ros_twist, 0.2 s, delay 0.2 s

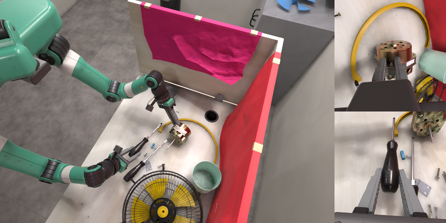R 378 50 804, 18 73 -66, 96 -27 -4, 32. L 500 245 831, 53 -23 -81, 79 -22 58, 16. Base. Camera 641 -186 1714, -20 46 -86, 92 39 0

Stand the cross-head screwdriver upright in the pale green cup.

right_twist: {linear: {x: 0.083, y: -0.037, z: 0.009}, angular: {x: 0.03, y: 0.03, z: 0.01}}
right_gripper: {position: 0.000}
left_twist: {linear: {x: 0.000, y: 0.000, z: 0.000}, angular: {x: 0.00, y: 0.00, z: 0.00}}
left_gripper: {position: 0.016}
cmd_vel: {linear: {x: 0.000, y: 0.000}, angular: {z: 0.00}}
